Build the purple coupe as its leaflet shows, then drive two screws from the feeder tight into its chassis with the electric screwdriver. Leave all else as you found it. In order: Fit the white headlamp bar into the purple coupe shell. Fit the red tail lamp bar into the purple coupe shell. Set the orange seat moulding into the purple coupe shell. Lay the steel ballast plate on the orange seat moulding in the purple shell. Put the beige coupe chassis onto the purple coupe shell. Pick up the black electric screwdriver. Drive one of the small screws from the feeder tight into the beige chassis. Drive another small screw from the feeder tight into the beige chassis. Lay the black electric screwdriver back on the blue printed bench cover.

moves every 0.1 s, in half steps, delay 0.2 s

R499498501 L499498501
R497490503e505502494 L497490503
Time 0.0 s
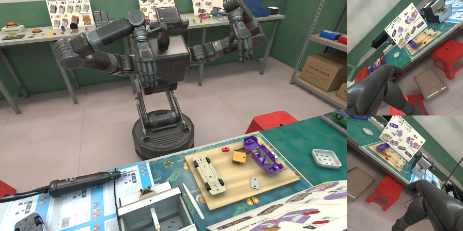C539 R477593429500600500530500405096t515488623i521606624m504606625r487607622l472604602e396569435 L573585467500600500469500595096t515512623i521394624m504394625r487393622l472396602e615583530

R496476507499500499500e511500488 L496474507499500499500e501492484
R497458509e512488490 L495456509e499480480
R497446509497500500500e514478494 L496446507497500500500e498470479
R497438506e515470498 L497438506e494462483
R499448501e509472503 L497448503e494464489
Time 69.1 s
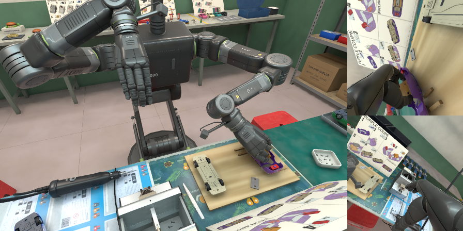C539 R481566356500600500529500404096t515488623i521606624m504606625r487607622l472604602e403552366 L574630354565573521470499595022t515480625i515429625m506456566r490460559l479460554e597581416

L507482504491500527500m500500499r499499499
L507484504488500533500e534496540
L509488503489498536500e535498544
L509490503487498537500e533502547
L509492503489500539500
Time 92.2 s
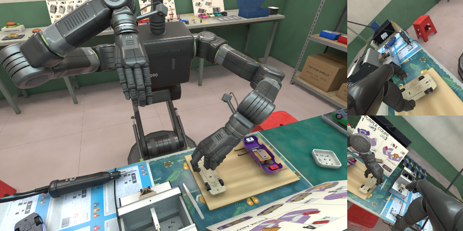C539 R481566356500600500529500404096t515488623i521606624m504606625r487607622l472604602e403552366 L527623339500600500594500533064t515493624i523414625m506414625r490460566l479461560e589589410

L501540501
L501530501
L500522503
L500510503499500499500
L499504501
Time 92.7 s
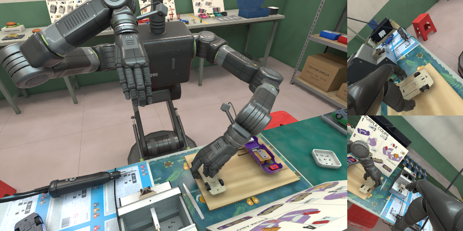C539 R481566356500600500529500404096t515488623i521606624m504606625r487607622l472604602e403552366 L527633339500600501594500533064t515493624i523414625m506414625r490460566l479461560e589593411

L499500501
hold
Lt500497500i500503500m500503500
Lt500495500i500506500m500505500
Lm500505500
Lt500495500i500505500m500505500
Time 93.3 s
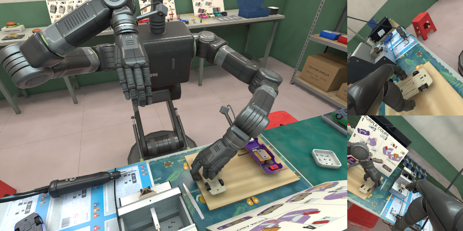C539 R481566356500600500529500404096t515488623i521606624m504606625r487607622l472604602e403552366 L527635339500600500595500533064t515493624i523414625m506414625r490460566l479461560e589593411

Lt500496500i500505500m500505500
Lt500496500i500505500m500505500
Lt500499500i501500500m500501500
Lt500494500i500501500m500501500r500500499l500500499
Lt500489499i500503500m500503499r500500497l501500497
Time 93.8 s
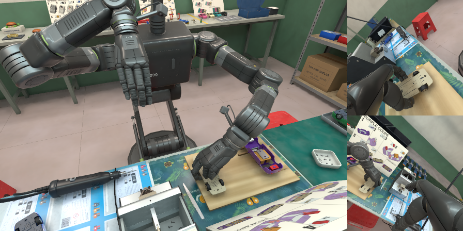C539 R481566356500600500529500404096t515488623i521606624m504606625r487607622l472604602e403552366 L527634339500600500594500533051t515488624i523422625m506421625r490460566l479461560e589593411

Lt500488499i499505500m500504499
Lt501487498i499507499m500506498r500500497l501499497
Lm500507498r500500497
Lm500507499r500500497l500500498
Lr500500497l500500498
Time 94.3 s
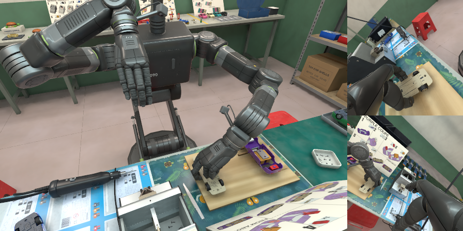C539 R481566356500600500529500404096t515488623i521606624m504606625r487607622l472604602e403552366 L527634339500600500594500533049t515486624i523422625m506421625r490460563l479461557e589593411

hold
Lm500506499r500499497l500499498
hold
L500494503
L500472503r500499498l500499498
L506448503
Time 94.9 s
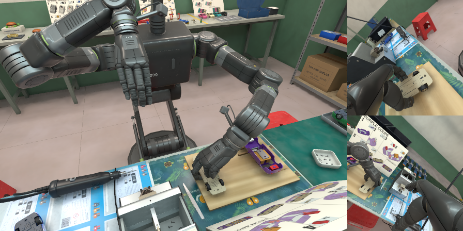C539 R481566356500600500529500404096t515488623i521606624m504606625r487607622l472604602e403552366 L527634339500600500594500533049t515486624i523422625m506422625r490459558l478459553e589593411

L523432508500502500500
L549434515r499498499
L576454521e539478531
L593482527e547490541
L599498529500502500500e545500545
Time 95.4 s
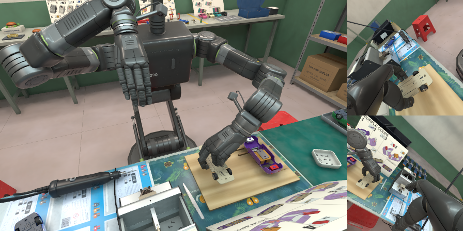C539 R480566356500600500529500404096t515488623i521606624m504606625r487607622l472604602e403551366 L534621341500600500595500532049t515486624i523422625m506422625r490457556l478458551e592588412

L600502528e540504545
L599504529501502501500e534502543
L596506529e530500539
L574506523
L550502514
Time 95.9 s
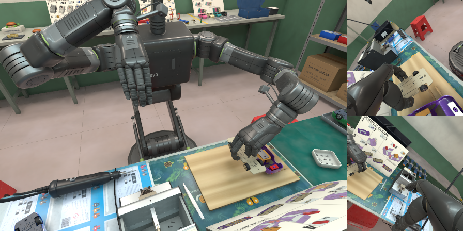C539 R481566356500600500529500404096t515488623i521606624m504606625r487607622l472604602e403552366 L560621348499600500595501531049t515486624i523422625m506422625r489457556l478458551e603587424

L529500508
L517500505501500499500
hold
hold
hold
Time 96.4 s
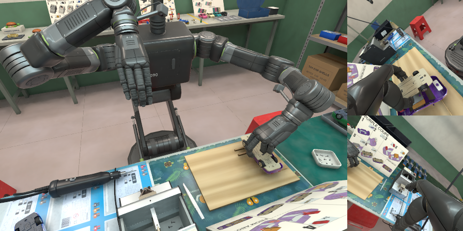C539 R481566356500600500529500404096t515488623i521606624m504606625r487607622l472604602e403552366 L570623351500600501595500531049t515486624i523422625m506422625r489457556l478458551e607588430

L499496501
hold
L499496501
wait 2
L503498506
L507500510
L513502515
L518502519497500500500
L519506521
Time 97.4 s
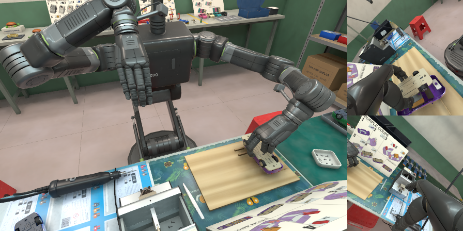C539 R481566356500600500529500404096t515488623i521606624m504606625r487607622l472604602e403552366 L571623352500600501595500531049t515486624i523422625m506422625r489457556l478458551e607588430

L516508518
L509510511
L503510506
L500508503
L499506501
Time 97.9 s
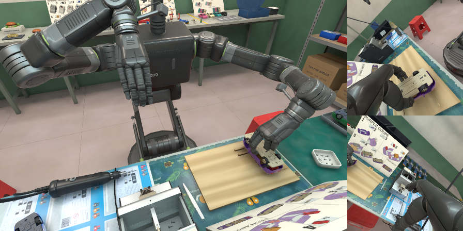C539 R481566356500600500529500404096t515488623i521606624m504606625r487607622l472604602e403552366 L575625356500600499595501531049t515486624i523422625m506422625r489457556l478458551e610589435

hold
L499500501
hold
hold
Lt501494500i500503500m500503500
Lt500501500i500501500m500501500
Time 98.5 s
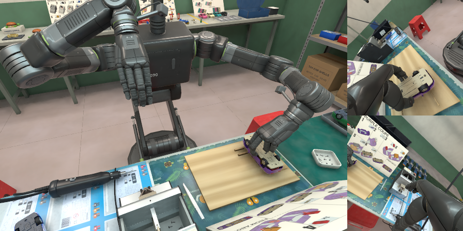C539 R481566356500600500529500404096t515488623i521606624m504606625r487607622l472604602e403552366 L575627356500600500595501531049t516486624i523422625m506422625r489457556l478458551e609590435

Li500499500m500499500
Lt500501500i500498500m500498500
Lt500501500i500497500m500497500
Lt500502500i500497500m500497500
hold
Lt500501500m500498500r500502502l500501502
Lm500499500r500501504l500501503
Lr501503504l501503504
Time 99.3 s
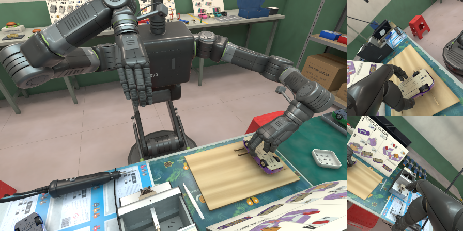C539 R481566356500600500529500404096t515488623i521606624m504606625r487607622l472604602e403552366 L575627356500600500595500531057t515490624i523418625m507418625r489457556l478458551e609590436

Lt500499500r500501505l501501505
Lr500500504
Lr500500504l500500503
L499488501r500500502
L499474501r500500502l500500502
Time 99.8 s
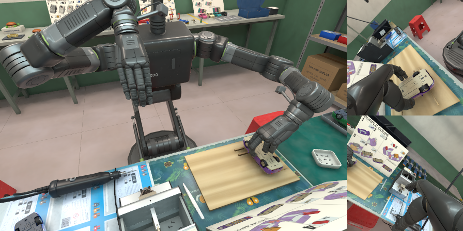C539 R481566356500600500529500404096t515488623i521606624m504606625r487607622l472604602e403552366 L575627356500600500595500531057t515490624i523418625m507417625r490460562l478461556e609590435

L506468503497500506500r500500502
L514478505494500519500l501500501
L526496508490500531500m500501500
L529508508489502536500t500495500i500502500m500502500r500500499l501500499
L529514508490500537500t500498500r500501500l501500500e504526520
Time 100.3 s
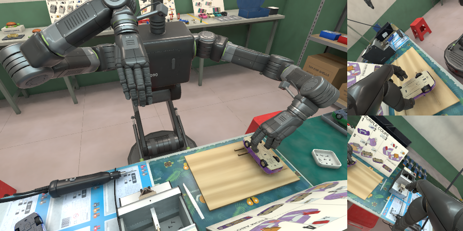C539 R481566356500600500529500404096t515488623i521606624m504606625r487607622l472604602e403552366 L577622356494600498595506531057t515489624i523418625m507417625r490460566l478461559e610589437

L524518506490500537500t500498500i500501500r500501500l500500501e499528516
L520522505488500533500t500494500i500503500m500504500r500500499l500500499e496530510
L510524504492500523500t500499500i500501500m500501500r500499500l499500500
L503520503495500514500t500495500i500503500m500503500r500499499l500500499
L499512501497500509500t499501500i500501500m500501500r500500501l500500501
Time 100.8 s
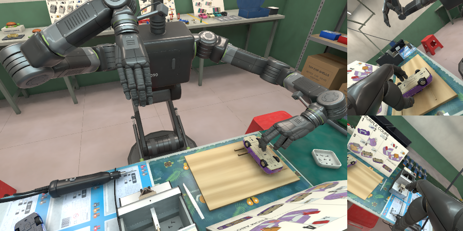C539 R481566356500600500529500404096t515488623i521606624m504606625r487607622l472604602e403552366 L582626357463592488588539528050t516485624i523420625m506420625r490460566l479461560e611597442

hold
hold
Lt500501500
L499498501500500500500
hold
hold
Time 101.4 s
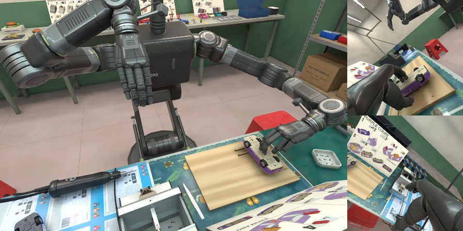C539 R481566356500600500529500404096t515488623i521606624m504606625r487607622l472604602e403552366 L583629357456588485584547527047t515484624i523422625m506422625r490460566l478461560e610600442

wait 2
L499504501
L499510501m500499500
L499514501
L499516501
L499518501m499501501
L499520501m499502501
L499522501m499503501
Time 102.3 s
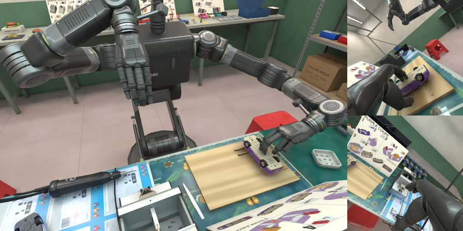C539 R481566356500600500529500404096t515488623i521606624m504606625r487607622l472604602e403552366 L583630357455588484584548527049t515484624i523421625m507420625r490460566l478461560e610600442

L499522501m499504501
L497522503i501504500m499506501
L497524503
Li501505500m499507501
Lm499508501
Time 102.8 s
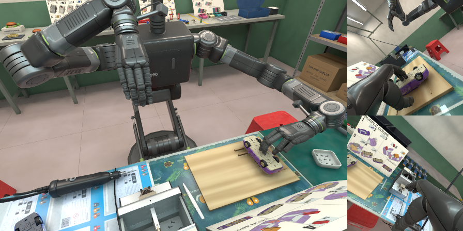C539 R481566356500600500529500404096t515488623i521606624m504606625r487607622l472604602e403552366 L584630357454587484583549526051t515484624i523419625m506418625r490460566l478461560e609601442

Li500506500m499509501
Li500507500m499510501
hold
R501498501501500499500 L497526500i500507499m500511501
R504502504504500496500
R512506508508498491500 Li500507499m499511501
R519510512512496487500e492508500 Lm499511500
R523512519516496482500e490508502 Lm499512500
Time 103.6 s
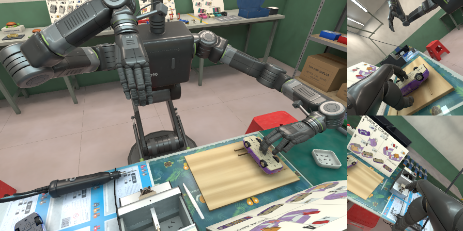C539 R481566357502600501529501404096t515488623i521606624m504606625r487607622l472604602e403552366 L583630357453587483583550526049t515484624i524421625m507419625r490460566l478461560e609601442

R528512526523498478500e487510502 Li499506500
R534512531527498474500e490518499
R537512537534498469500e487524499 Lm499512500
R540506545541498465500e483526501 Li499505499m499512499
R541498550547500462500e482526502 Lm499513499
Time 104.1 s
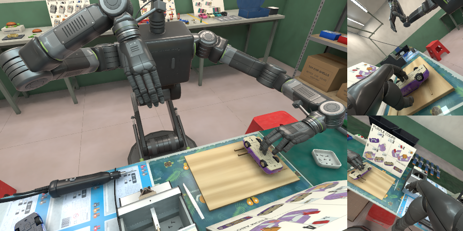C539 R488569363518597519533512406096t515488623i521606624m504606625r487607622l472604602e401555366 L583630357453587483583550526048t515484624i524422626m506420626r490460566l478461560e609601442

R542490555554504460500e482530502
R540478557562506457500e480532504
R539464555569508455500e476534505 Li500504500
R534450551578512455500e475536507 Lm500513499
R528436543585514456500e475534509
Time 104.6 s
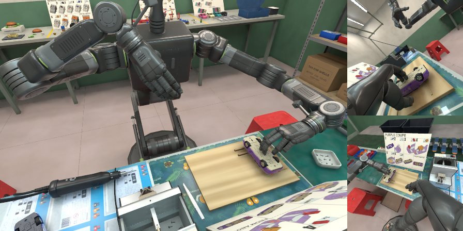C539 R500567379547568556540539417096t515488623i521606624m504606625r487607622l472604602e397562366 L583630357453587483583550525048t515484624i524423625m506420626r490460566l478461560e609601442

R519424526592516457500e473538511 L500528503i500503500
R510414507598518457500e471536514 Li499503500m499514498
R501408487606520457500e468538517
R492408462610522461500e471538517
R481414436618522462500e472538518 Lm500515498
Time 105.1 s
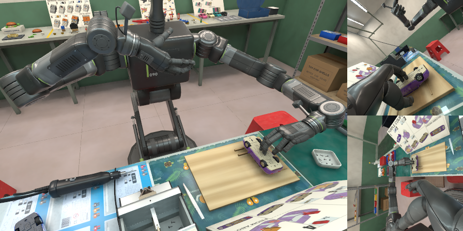C539 R507547388569492572554572456096t515488623i521606624m504606625r487607622l472604602e391571368 L583630357453587483583550526048t515484624i524423625m506420626r490460566l478461560e609601442

R470428409620522462500e470536521
R459448385622522463500e470534524 Li500502500
R450472369625522463500 Lm500515497
R441500361625522463500
R433526355627524463500 Lm499516497
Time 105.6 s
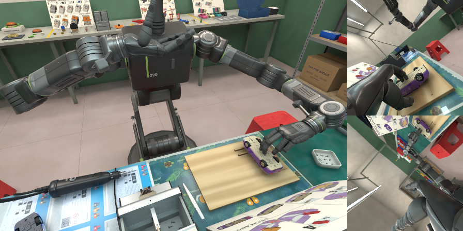C539 R501525368563422506575563520096t515488623i521606624m504606625r487607622l472604602e383580373 L583630357453587483583550526048t515484624i524423625m506420626r490460566l478461560e609601442

R424548358629524462500
R419570370627524457500 Li500501500
R420582390623524456500e478512523
R422590414617524456500
R427596437610524458500 Lm500516497
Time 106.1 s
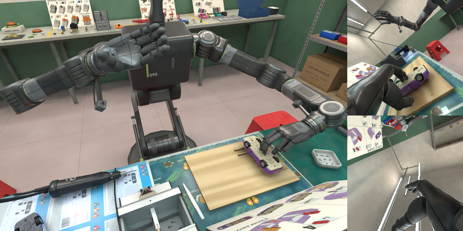C539 R482534328531455416592493538096t515488623i521606624m504606625r487607622l472604602e375584380 L583630357453587483583550526048t515484624i523423625m506420626r490460566l478461560e609601442

R431602460603526460500
R436604481601528463500 Li500500499m500517496
R442604501595530466500 Li500499500
R445600515589534469500
R451596526584536474500
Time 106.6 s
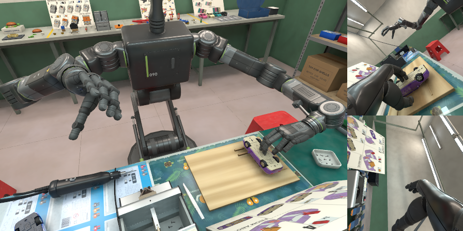C539 R462563313509542410583446483096t515488623i521606624m504606625r487607622l472604602e370584386 L583630357453587483583550526048t515484624i524423625m506421625r490460566l478461560e609601442

R457586534574534482500
R463578537565534486500
R466568537554532492500
R469558534547530497500 Lm500517498
R473546532540528499500e503508497
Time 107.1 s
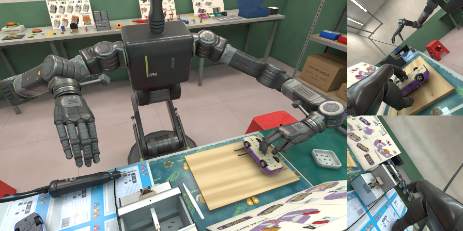C539 R448589321503590457557464427096t515488623i521606624m504606625r487607622l472604602e367583390 L583630357453587483583550526048t515484624i524422625m506421624r490460566l478461560e609601442

R477538528533526500500
R482530525527520503500 Lm499517498
R487522520521516504500 L502528504
R489516515516512501500
R493512510510508501500
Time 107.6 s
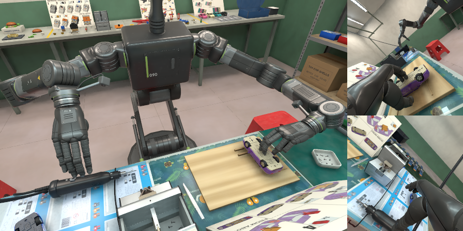C539 R441602331498599490537491407096t515488623i521606624m504606625r487607622l472604602e367584390 L583630357453587483583550526048t515484624i524422625m507421625r490460566l478461560e609601442

hold
R501500501503502500500 Li500500501m499518498
hold
hold
R503500500 Li500501500
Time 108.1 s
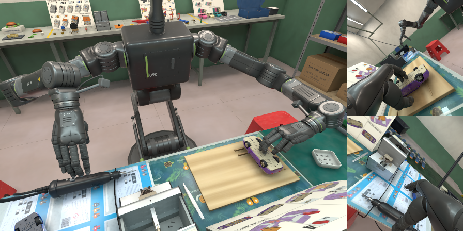C539 R439605333497600499530500405096t515488623i521606624m504606625r487607622l472604602e367585390 L583630357453587483583550526048t515484624i524422626m506421625r490460566l478461560e609601442

hold
Lm500518497
R503498500 Li500500499
hold
R506498500
hold
Lm500517498
R501500499t500501500i500499500m500499500r500499500l500499500
R491510497t500506501i500494501m500493500r500493500l500495503
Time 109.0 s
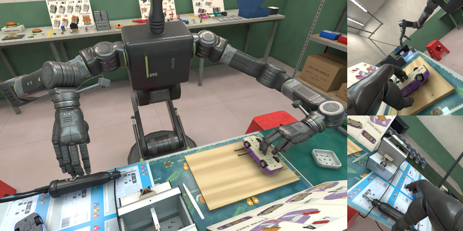C539 R439605333497600499530500405096t515488623i521606624m504606625r487607622l472604602e367585390 L583630357453587483583550526048t515484624i524422625m506422625r490460566l478461560e609601442

R479526496500500503500t500511501i500489501m500488500r500488500l500492504
R464542494t500515501i500486501m500488500r500488500
R456554492500502500500t500513500i500488500m500488500r500488500l501493503
R453562489500504500500t500511500i500490500m500488500r500489500l501493503
R457568490t500507500i500497500m500497500r500493500l500492502 Lm499517497
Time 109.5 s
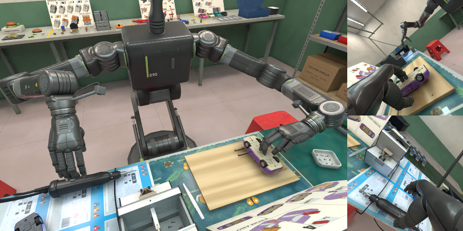C539 R433611332496600499530500405076t515502625i521591626m504594625r488594622l472596606e364584394 L583630357453587483583550526048t515484624i524422625m507421625r490460566l478461560e609601442

R469572493t500501500m500499500r500499500
R480578495t500502500i500499500m500499500r500499500l500496500
R491566497t500513499i500492500m500495500
R500546500t500501500i500498500m500497500r500498500
R503526500
